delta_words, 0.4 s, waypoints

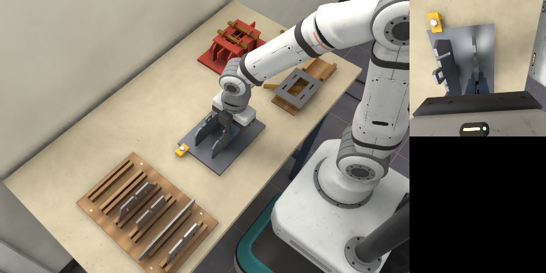R 75 866 567, 0 100 -1, 76 -1 -66, 5. Camera 928, 0 85 53, 100 0 0

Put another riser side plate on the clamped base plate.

R right 1 down 1 near 1 tipaway 0 open 21
